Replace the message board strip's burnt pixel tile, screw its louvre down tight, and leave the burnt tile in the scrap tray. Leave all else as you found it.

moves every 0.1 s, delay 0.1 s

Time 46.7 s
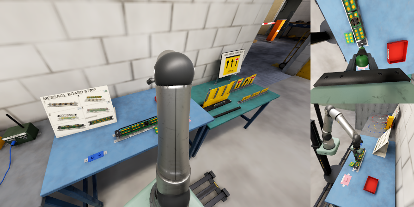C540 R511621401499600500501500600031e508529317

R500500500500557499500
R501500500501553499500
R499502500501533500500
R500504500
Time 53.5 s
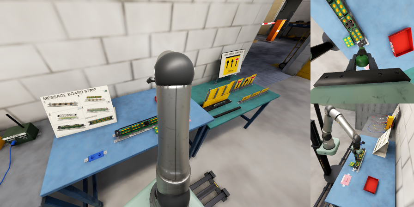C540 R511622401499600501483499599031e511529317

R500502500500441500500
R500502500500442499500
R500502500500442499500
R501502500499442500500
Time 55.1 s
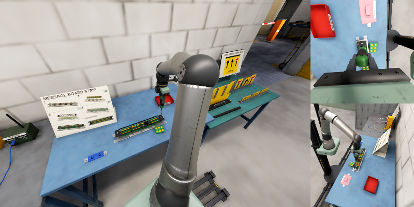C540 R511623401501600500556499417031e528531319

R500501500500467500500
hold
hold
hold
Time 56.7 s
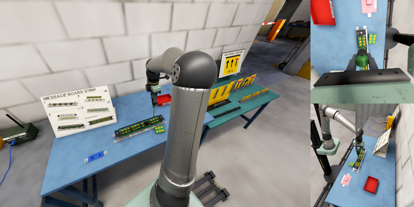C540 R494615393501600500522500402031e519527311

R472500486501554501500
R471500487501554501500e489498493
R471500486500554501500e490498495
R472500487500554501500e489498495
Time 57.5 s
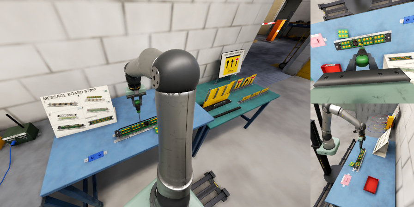C540 R468615381500600501401501487031e508525306

R471500487500554501500
R471500487500554501500
R472500487500554500500
R472500487500554500500
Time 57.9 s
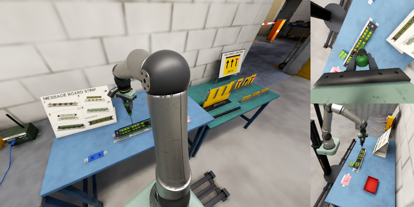C540 R456615376500600500424500564031e502525305

R471500486501554501500
R472500486501554501500
R472499487500554501500
R472500487500553501500e490502502
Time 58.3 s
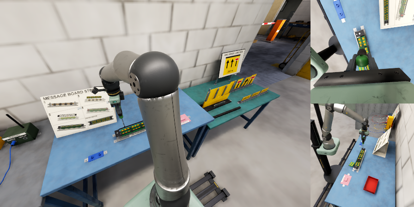C540 R443615370500600501496499600031e497525303

R474502488500548501500
R479505490500541501500
R486510493500527500500
R494513497500512500500
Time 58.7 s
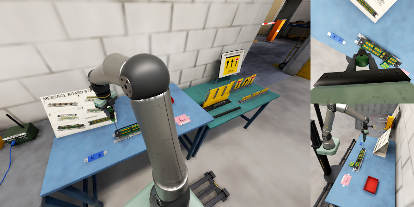C540 R433618365500600501553499585031e493527304

R499509500
R500503500500501500500
hold
hold
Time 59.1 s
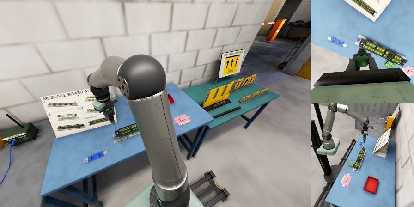C540 R433620365500600501556499583031e492527305

R500504500
R500509501
R500512501
R500511500500496500500
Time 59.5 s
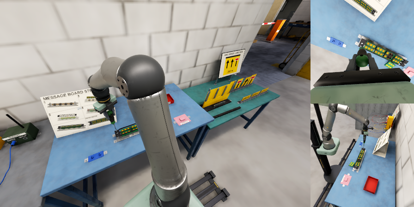C540 R433624365500600501556499583031e491528306

R501507499500475500500
R501507500500454500500
R501507500499444500500
R500507500500442500500
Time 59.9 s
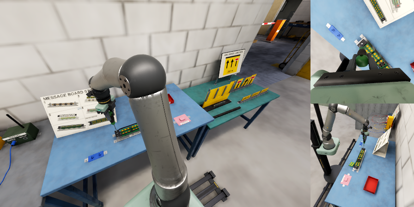C540 R433624365499600501501499600031e493528308

R500507500500442499500e507503510
R500507500500442499500
R501506501499442500500
R501506500500441500500
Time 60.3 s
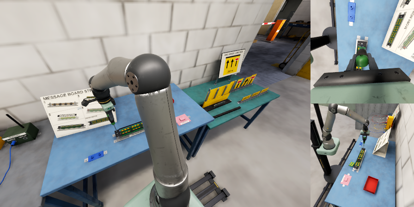C540 R433624365499600500423499564031e496528311

R500506500500441500500
R500505500500442500500
R500505500500442500500e508504512
R500505500500442500500e509504513
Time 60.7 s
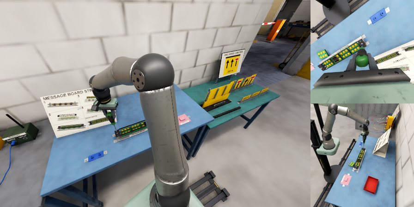C540 R433624365500600499402499480031e499529314

R501505501500442500500e508505513
R500505501500442500500e508505512
R500505501500442500500e509505513
R500505500500441500500e510506513
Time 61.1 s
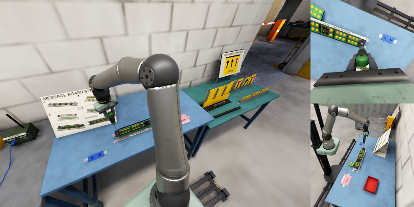C540 R433624365501600499453499411031e502531319

R501505500500441500500e511506514
R501505500500442500500e511507515
R500505501500442500500e512509516
R500505501500442500500
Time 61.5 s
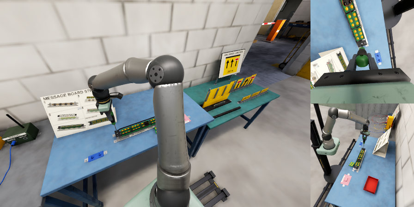C540 R433623365502600500540500408031e507534325

R500505501499442500500
R501505501499441501500
R501505500499442501500e516515521
R500505500500446500500e515516522
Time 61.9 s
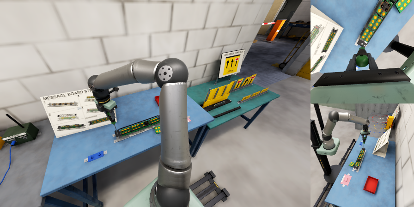C540 R433623365501600501596499473031e513539333

R500505500499466500500e509511515
hold
hold
hold
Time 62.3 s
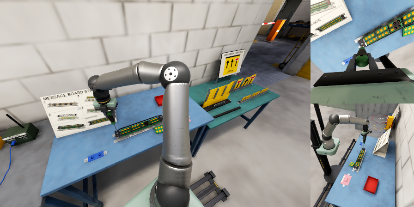C540 R433624365501600501600499503031e515541336

R500500500
R500496500500504500500
R500495500500524500500
R500497500500546500500
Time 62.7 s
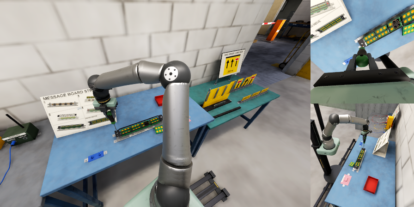C540 R433622365501600501599499487031e514540334

R500499500500556500500
R500499500500557500500e488489483
R500499500500557500500
R500500500500557500500
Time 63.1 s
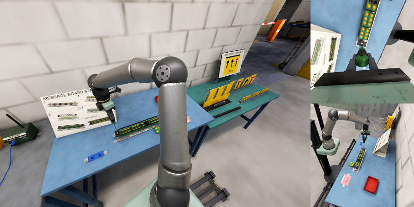C540 R433622365501600499553499415031e508534326

R500499499500557500500
R500499500500557500500e490494487
R500500500500557500500
R500500500500557500500
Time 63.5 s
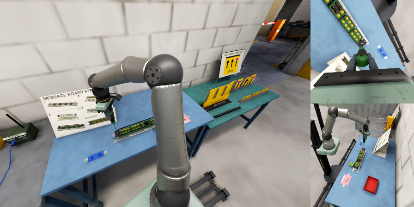C540 R433622365500600499468499405031e504531319

R500500500500557500500
R500500500500558500500
R500500500500558500500e494497492
R500499500500557500500
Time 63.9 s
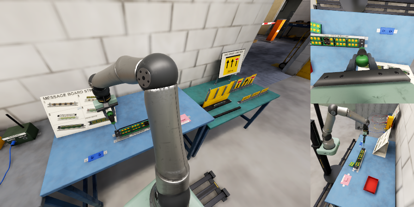C540 R433622365499600499406499465031e500529314

R500500500500557500500
R500500500500557500500
R500500500500557500500
R500500500500557500500
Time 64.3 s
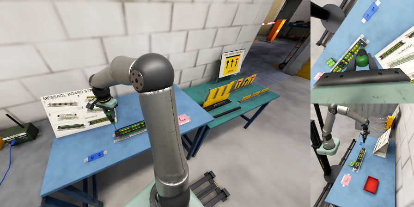C540 R433622365499600500414499550031e496528310

R500500500500557500500
R500500500500558500500e497498495
R500499500501558500500
R500499500501553500500
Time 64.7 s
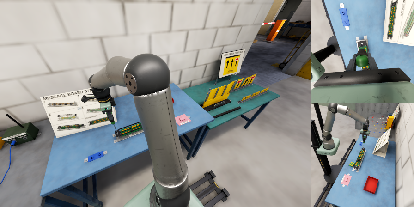C540 R433622365499600501485499599031e494528308

R500500499500533501500
R501500500500511500500
hold
R499500500500500500500
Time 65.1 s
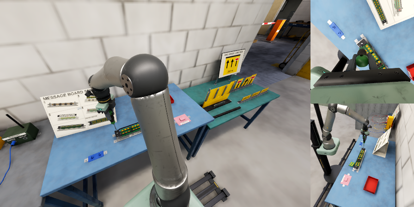C540 R433622365499600501514499599031e493527307

R499501500
R499505500
R499508500499496500500
R500506501499475500500
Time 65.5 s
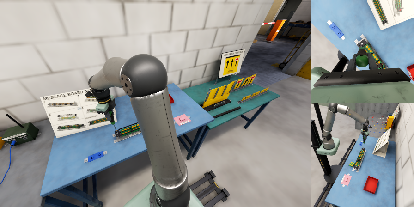C540 R433624365499600501512499599031e493528308

R500504500500453500500
R500504500500444500500
R500504500500442500500e508503510
R500504501500442500500
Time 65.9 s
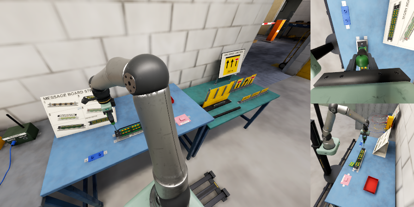C540 R433623365499600500438499578031e495528310

R501504501500442500500
R500504501500442500500
R500504501500442500500
R500504501500442501500e509503511
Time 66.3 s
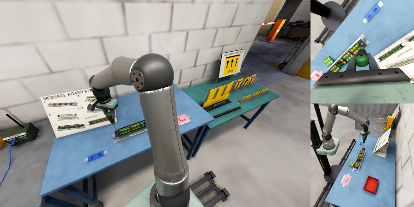C540 R433623365500600499400500502031e498529314

R500504501500442501500e510504512
R500504501500442501500e509504512
R500504501501441501500e509505512
R500504500501441501500e510505512
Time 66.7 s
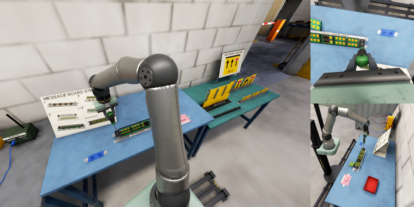C540 R433623365501600498436499423031e502531319

R500504501500442501500e510506513
R499504501500442501500e510507515
R499504501500442501500e512508516
R500504500500442501500e513509516
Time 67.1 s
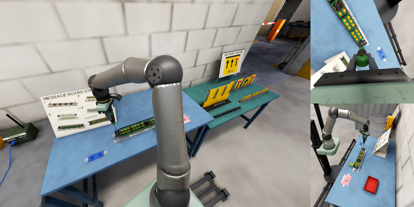C540 R433623365502600499519499402031e506534325

R500504500500442501500
R500504501499442501500
R499504501499441501500
R500504500499442501500e515516522
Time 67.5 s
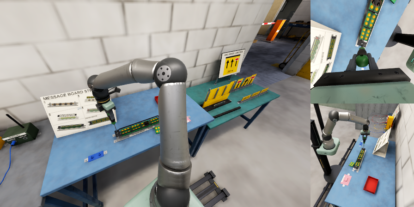C540 R433623365502600500588498453031e511538332

R500504500499446501500e515517522
R500504501499466501500e510512515
hold
hold
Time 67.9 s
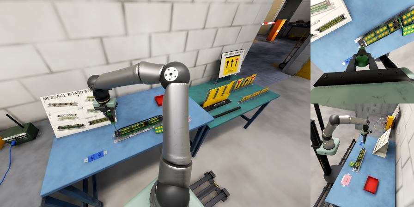C540 R433623366501600501600499503031e515543337

R500504500
R500503500
R500499500
R500495500500503501500
R500495500500524501500
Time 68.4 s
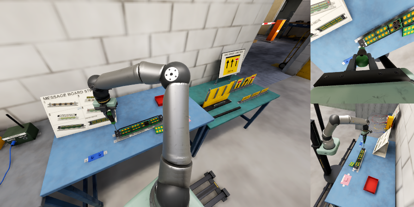C540 R433622365501600501600499501031e516542336

R500497500500547500500
R499499500500556500500
R500499500500557500500e487489483
R500500500500557500500
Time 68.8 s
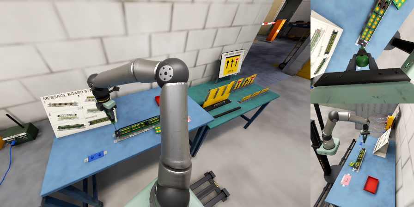C540 R433622365501600500570499429031e510536329

R500500500500557500500
R500499499500557500500
R500499500500557499500
R500500501500557500500e491495490
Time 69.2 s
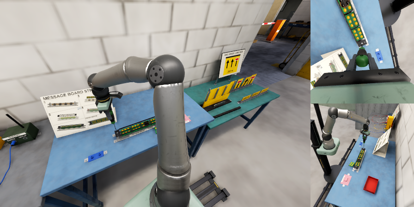C540 R433622365501600499490499401031e504532321

R500500500500557500500
R501500500500557500500
R499500499500557500500
R500500500500557500500
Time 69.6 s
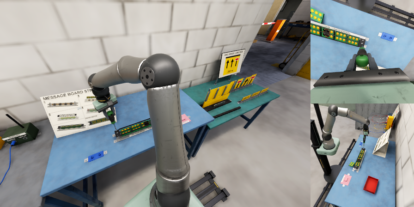C540 R433622365500600499416499445031e501530316

R501500500500557500500
R500499500500558500500e495497493
R500499500500557500500
R500500501500557500500
